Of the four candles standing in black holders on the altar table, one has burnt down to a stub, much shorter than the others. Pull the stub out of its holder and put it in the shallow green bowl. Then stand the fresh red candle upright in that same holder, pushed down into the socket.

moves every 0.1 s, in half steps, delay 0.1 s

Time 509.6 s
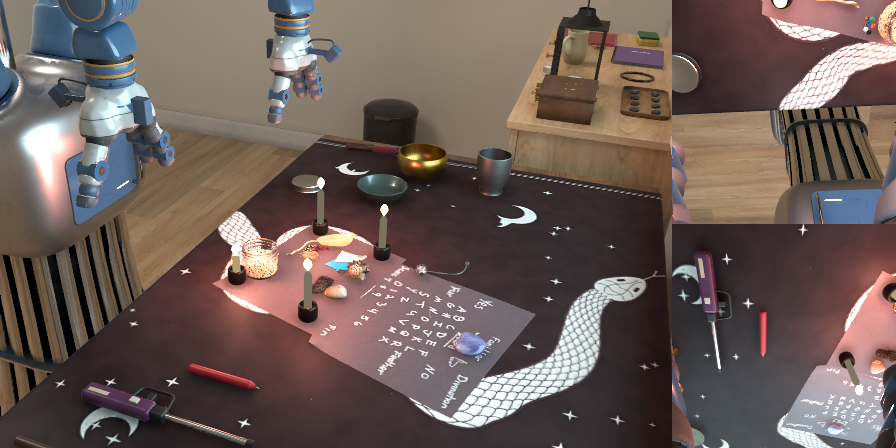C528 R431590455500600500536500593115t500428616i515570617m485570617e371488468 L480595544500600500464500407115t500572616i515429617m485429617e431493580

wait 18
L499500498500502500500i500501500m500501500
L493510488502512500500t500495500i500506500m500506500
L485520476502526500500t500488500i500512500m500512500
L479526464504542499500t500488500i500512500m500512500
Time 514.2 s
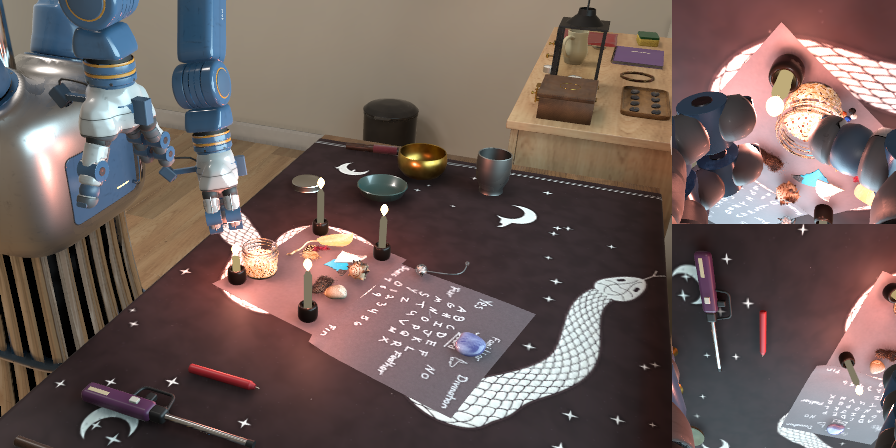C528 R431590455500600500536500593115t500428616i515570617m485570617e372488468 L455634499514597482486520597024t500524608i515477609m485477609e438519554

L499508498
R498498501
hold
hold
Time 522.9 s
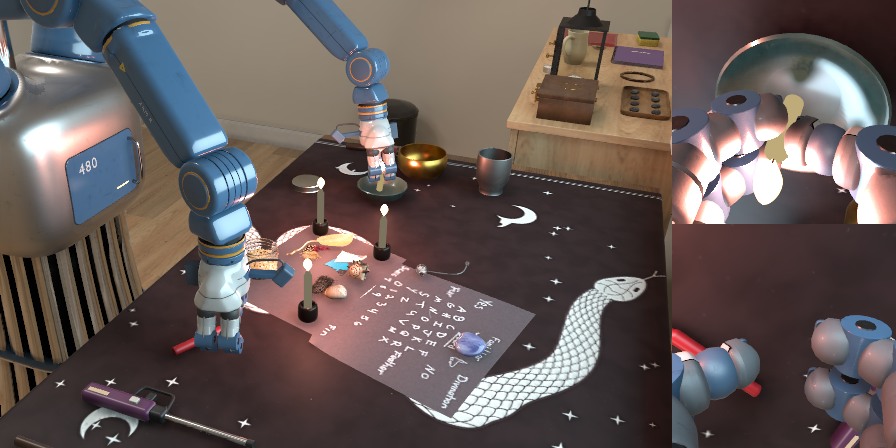C528 R463640442500600500502500400024t500476608i515522609m485522609e415533476 L522647580515597482486520597000t500512608i515492609m484488611e455551615

R481484547500434502500 L500508502
R482488549502436500500
R481500549502440500500 L498500500
R481512547500448500500
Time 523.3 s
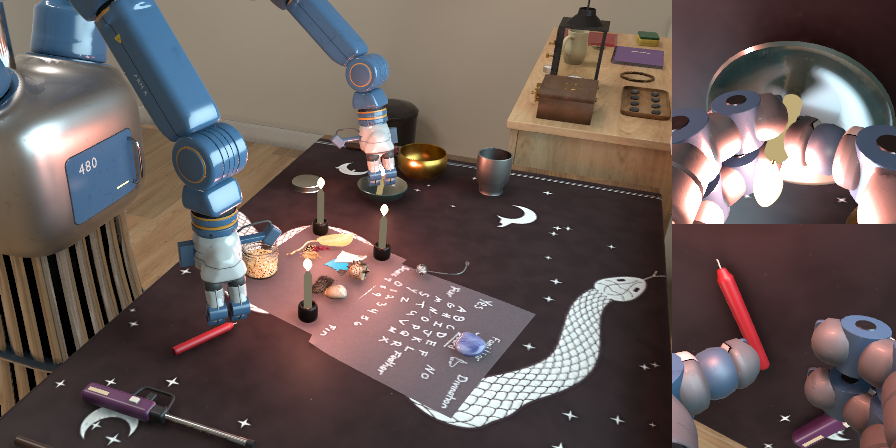C528 R459637452500600500549500413024t500476608i515522609m485522609e413525478 L522648580515597482485521597000t500512608i515492609m484488611e455551615

R488524534500466500500
R494530517500484500500
R496522507500494500500
hold
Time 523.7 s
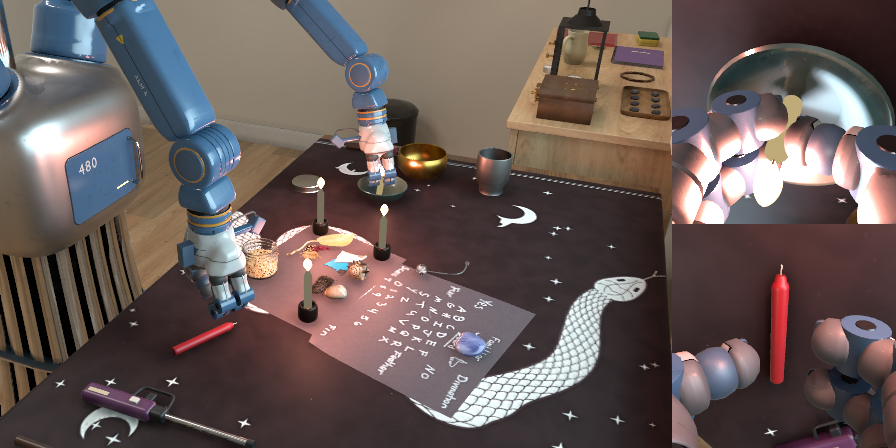C528 R457642459500600500567500426024t500476608i515522609m485522609e414527478 L522648580515597482485520597000t500512608i515492609m484488611e455551615

hold
hold
R498514500 Lt500498499m502505496
R499530498502502500500 Lt500499500m501502499
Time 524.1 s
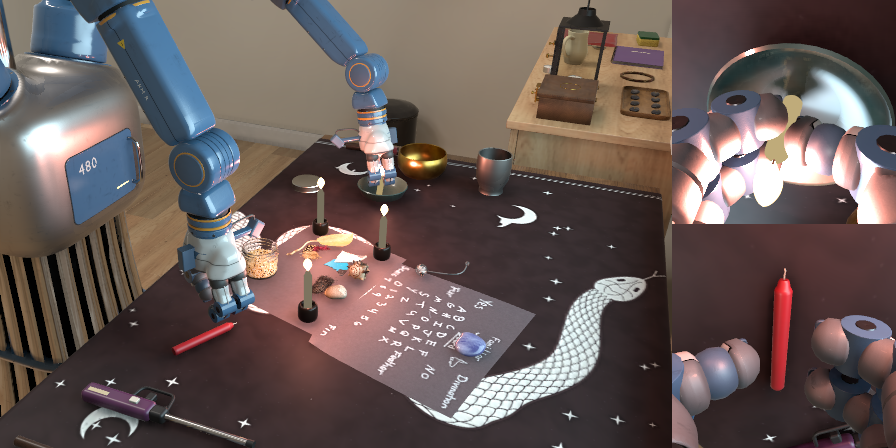C528 R457643459500600500567499426024t500476608i515522609m485522609e414527478 L522648580515597482485521597000t500512608i515492609m484488611e455551615

R500536500 Lt500501500i500499499m500499499
R500534500500502500500 Lt500502500i500498499m500498499
R500530500 Lt500503500i500496499m501498499
R500526500500502500500 L500498500t500503500i500496500m501497499
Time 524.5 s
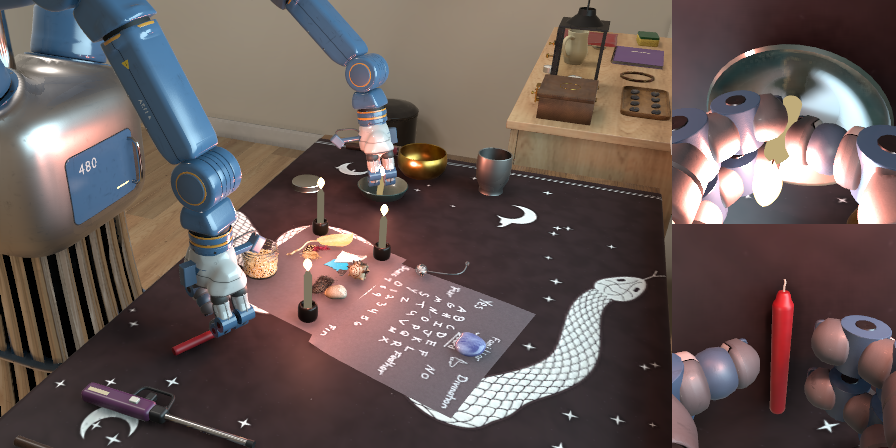C528 R457651459500600500566500425024t500476608i515522609m485522609e416534477 L522648580515597482485520597002t500513608i515492608m484486611e455551615

R500522500 L500486500t500507500i500493501m501494499
R498520500 L500470500t500512500i500487502m501489499e497484512
R498514500 L496450501t500512500i500487501
R498510501 L487436503t500508500i500489501
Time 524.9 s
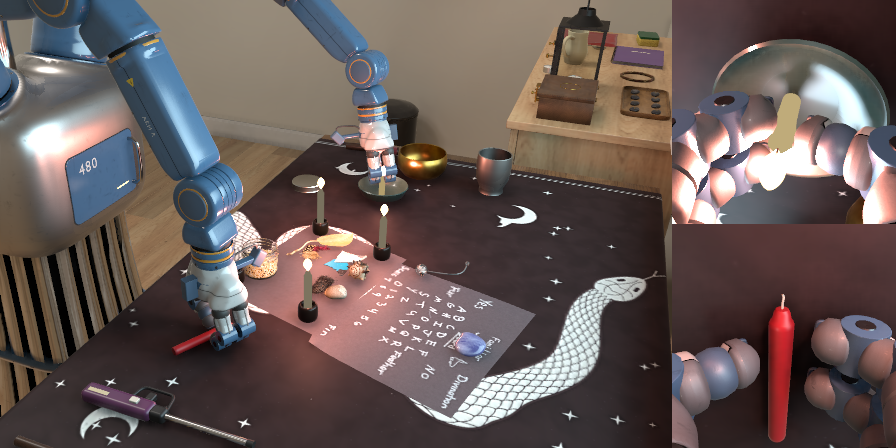C528 R457656458500600500566501425024t500476607i515522609m485522609e416538477 L522644579515597482486521597017t500521608i515484608m485480610e455547617

L474428504
R500506500t500499501 L460430503
L458446505t500501500
Rt500498502 L466464505
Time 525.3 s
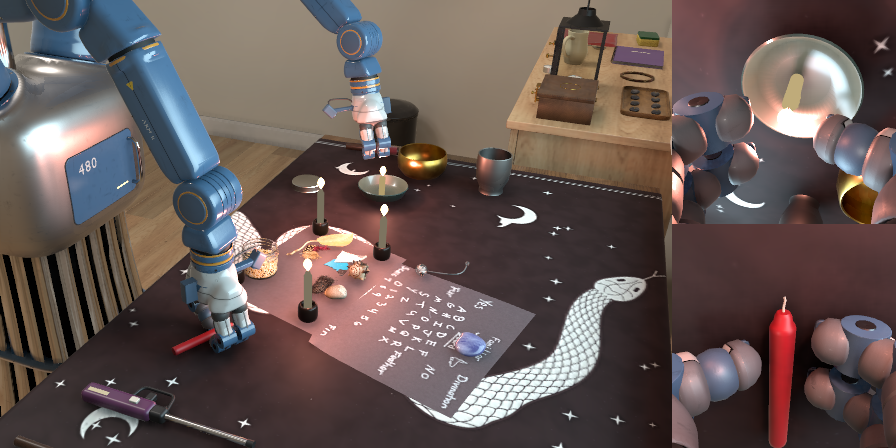C528 R457656459500600501566501425023t500477607i515522609m485522609e416538477 L515629580515597482486521597029t500526608i515475609m485475609e451531621

L481484502
hold
Rt500498503 L500500500
hold
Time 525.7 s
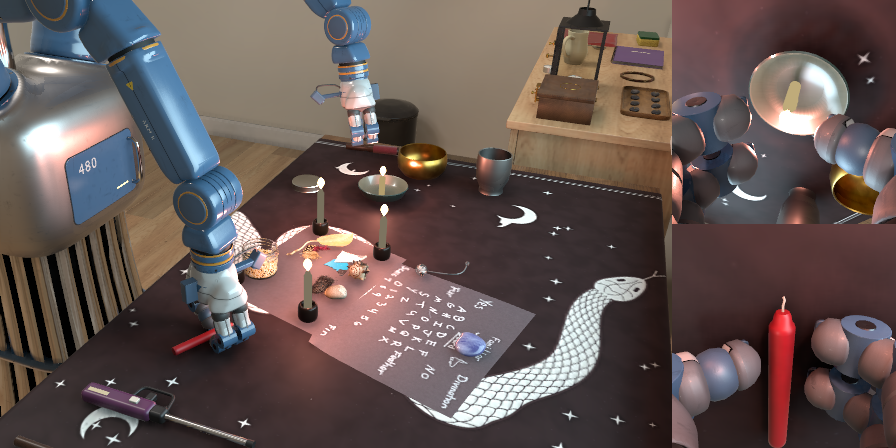C528 R457656459500600501566501425023t500477607i515522609m485522609e416538477 L512626581515597482485521597030t500527608i515475609m485474610e449528622

Rt500501502i500498501m500498501
Rt500504501i500496501m500496501
Ri500495500m500495500
Rt500504501i500495500m500495500
Rt500504501i500494500m500494500
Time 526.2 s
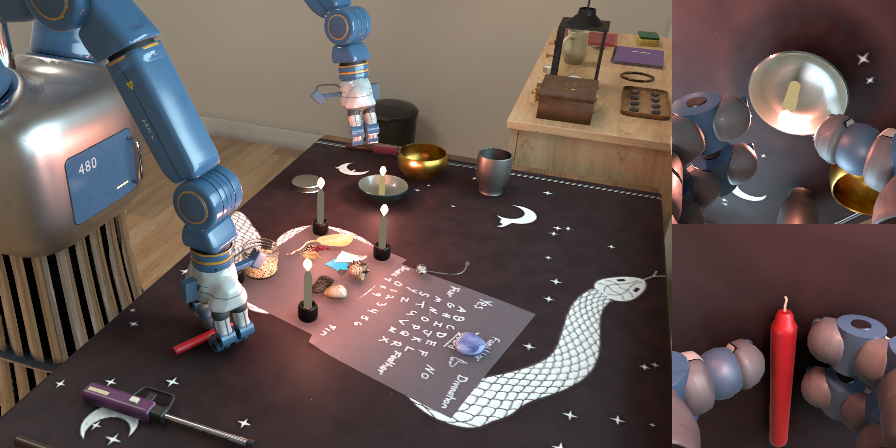C528 R456656459499600501566501425017t500480607i515519610m485519610e416538477 L512626581515597482485521597030t500527608i515475609m485474610e449528622

Rt500504501i500495500m500495500
Rt500504501i500494501m500494501
Rt500504501i500493502m500493502
Rt500499500i500497500m500499499
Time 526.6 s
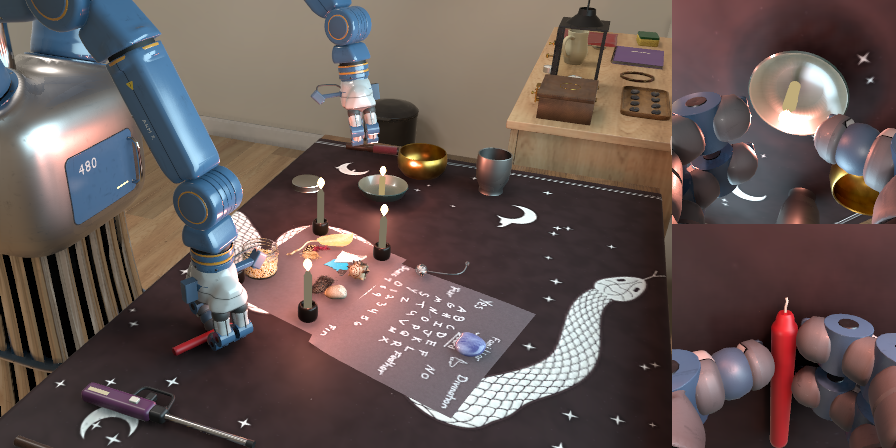C528 R457656459500600501566501425007t500484608i515514611m485514611e416538477 L512626581515597482485521597030t500527608i515475609m485474610e449528622

Rt500502498i500498497m500498497
R498508501
R498500501
R498492501
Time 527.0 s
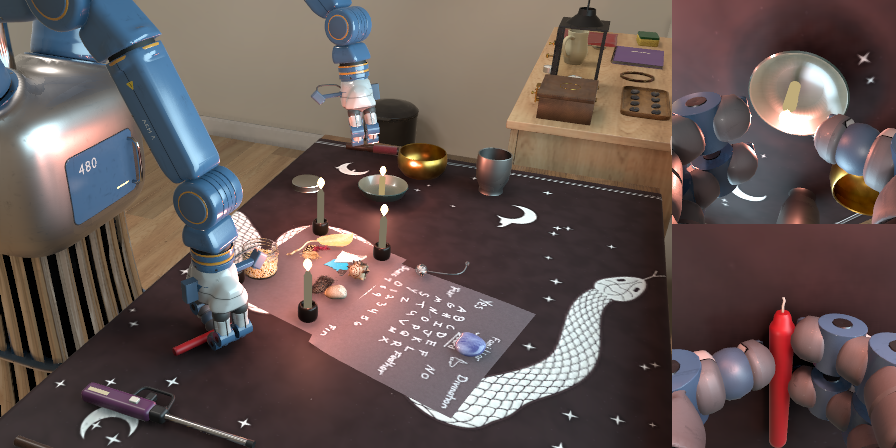C528 R457656459500600501566500425007t500484607i515513610m485513610e416538477 L512626581515597482485521597030t500527608i515475609m485474610e449528622

R498484500
R498478500
R500474500
R500474500
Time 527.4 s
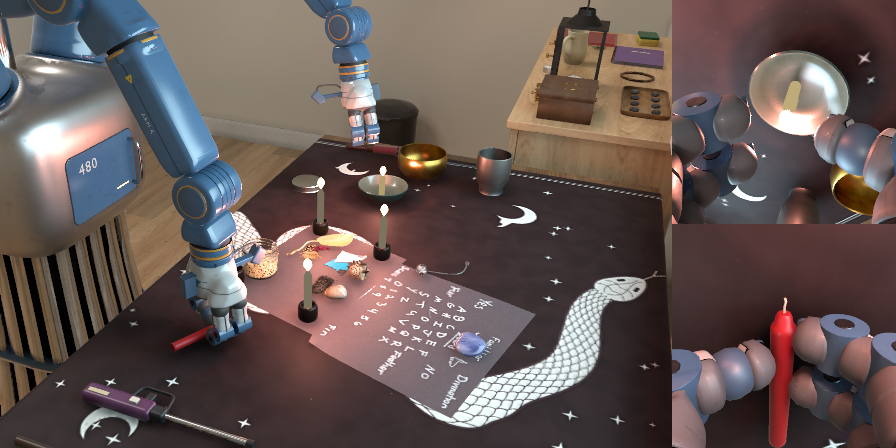C528 R457652459500600500566500425007t500484607i515513609m485514610e416534477 L512626581515597482485520597030t500527608i515475609m485474610e449528622

R500484500
R500494500
hold
hold
R500512500498500500500
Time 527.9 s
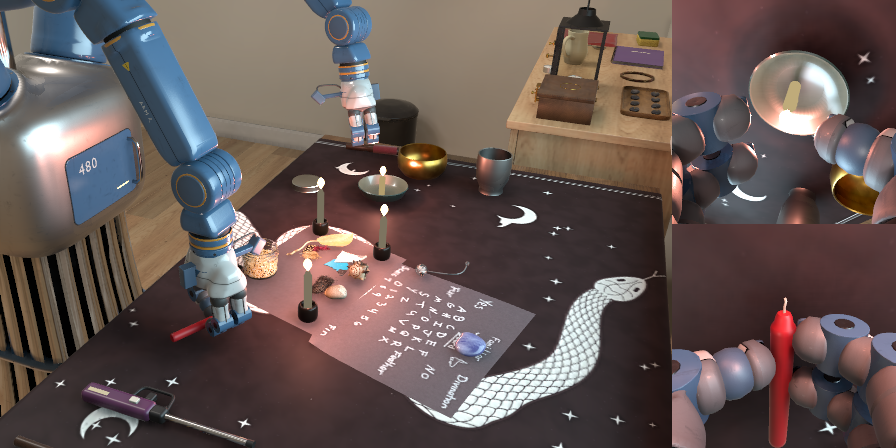C528 R457650459500600500566501425007t500484607i515513609m485514610e415533477 L512626581515597482485520597030t500527608i515475609m485474610e449528622

R500524500
R500526502497500497500
R498522501
R498518501
